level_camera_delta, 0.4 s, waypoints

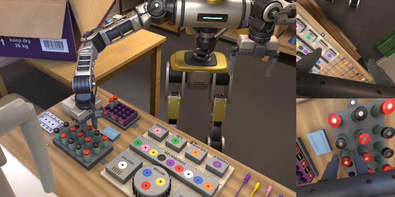R -215 729 741, 0 100 0, -63 0 -78, 34. L 334 475 750, 0 100 0, 100 0 -7, 110. Base. Camera 797, 0 62 79, 100 -1 0

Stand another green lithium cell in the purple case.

R500500501500500500481 L500500500 B500500500
